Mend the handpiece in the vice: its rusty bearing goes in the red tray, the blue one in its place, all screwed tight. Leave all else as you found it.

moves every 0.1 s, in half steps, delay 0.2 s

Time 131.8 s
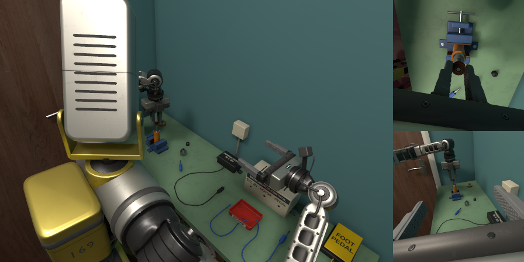C535 R551616392439507579578490562110e552656301 L466657481500600500575501566020e396608463

L501492502500432500500
L501492502500476500500
hold
hold
L500492500502546499500
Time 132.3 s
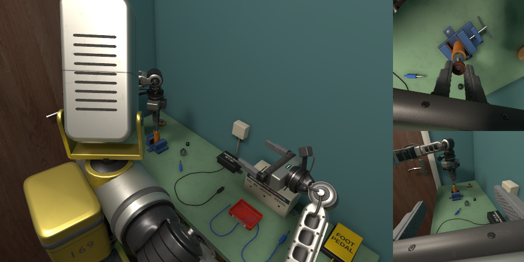C535 R551616392439507579578490562110e552656301 L466656481500600499511501599020e396608463

L500492500502592499500
L501490502500610500500
L501490502500612500500
L501492502502612499500
Re502500499 L501492502502612499500e497492499
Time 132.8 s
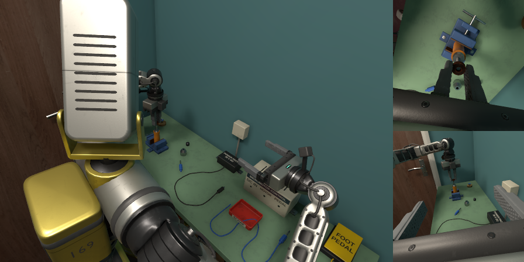C535 R551616392439507579578490562110e552656301 L466656481500600499561501579020e396608463

L501492502502612499500
L501492502501610497500
L497500499500610500500
L498502501501610502500
L500500500501610502500
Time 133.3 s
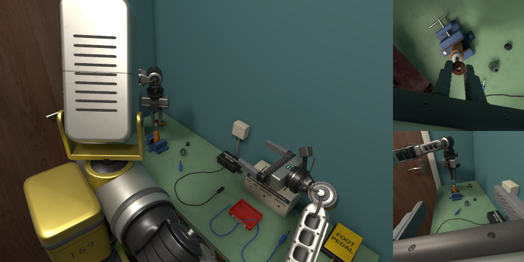C535 R551616392439507579578490562110e552656301 L466654481501600500599500487020e396607463

L500498500498610501500
L500498500498610501500
L499498498500602500500
L499498498500562500500
L498500501500522500500
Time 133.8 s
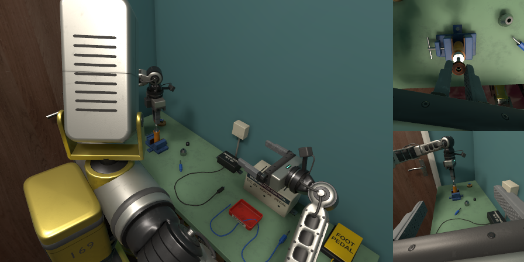C535 R551616392439507579578490562110e552656301 L466654481500600500538500407020e396608463

hold
L500500500
R501500497 L503496497502498499500
R502500480500504500500 L513474487509498495500
R506500460500510500500 L527452472518500490500
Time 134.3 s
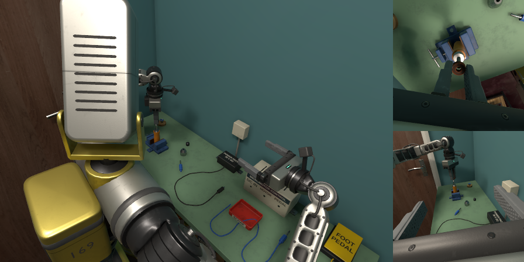C535 R551616392439507579578490562110e552656301 L466654481500600500510500401020e396608463

R508500442500514500500e490504470 L552450447525500485500e515486506
R510500434500514500500e474510435 L576460424525500481500
R511502427501516502500e468502418 L587472414520500479500
R510500421500518500500e461502420 L588484410511502477500
R510500421500518500500 L588492410501502483500
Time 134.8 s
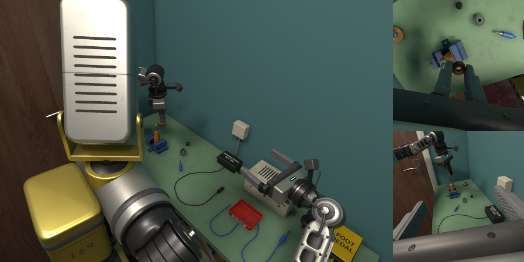C535 R552616380447507584584490554110e548658289 L477644470511598517512516402020e400605465

R512500422500518500500 L591496411494502487500
R513500426500516500500 L590502409491502490500
R511500431500514500500 L590506409489502491500
R508500441500514500500 L591510411489502491500
R507500451500510500500 L589514412489502493500
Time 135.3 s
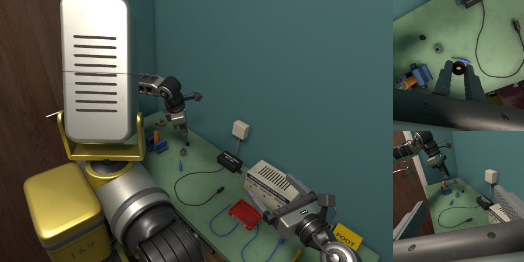C535 R555616361461507592591490540110e535659271 L498642447525595519513516402020e425603470

R505500471500504500500 L586520410489502493500e609502474
L589524412491502492500
L587528414491502492500
L586534415491502492500
L584544415492502494500
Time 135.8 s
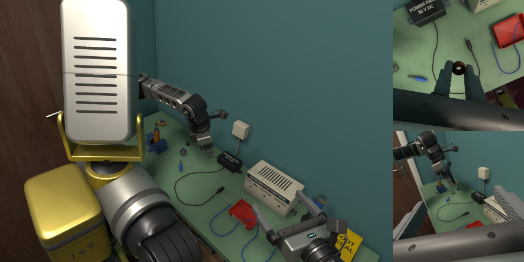C535 R556616348469507595594490531110e529661267 L525646419532594508512505401020e457604464

L580552419492502494500
L575564427492502494500
L567574436494502496500
L551580451496502495500
L535580467497502497500
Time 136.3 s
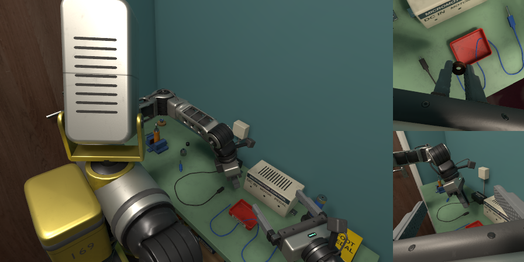C535 R556616348469507595594490531110e529661267 L547660395536593500510496401020e479613449

L520570483
L508556493
L502532499
hold
hold
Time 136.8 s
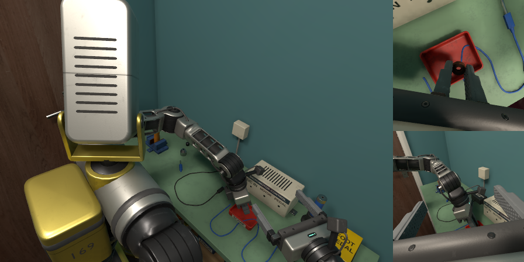C535 R556616348469507595594490531110e529661267 L556679386538593497509493401020e486624440

hold
L501516515
L500532525
L500534519
L500528506502500499500
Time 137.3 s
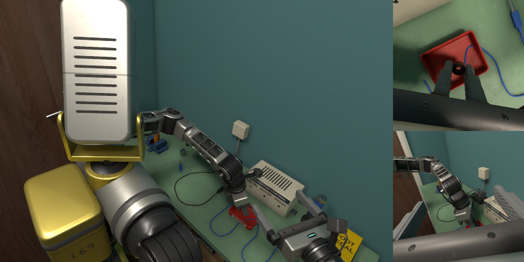C535 R556616348469507595594490531110e529661267 L556683388538593497509494401020e485625440

L500518500
hold
hold
hold
L500500500500500500514
hold
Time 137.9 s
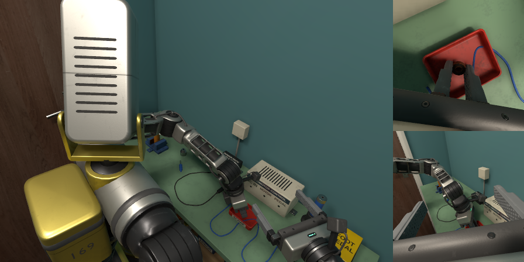C535 R556616348469507595594490531110e529661267 L556688390538593498509494401020e484628441

hold
hold
L497484505497494503500e501486504
L493458511494484506500
L477446533493474517503
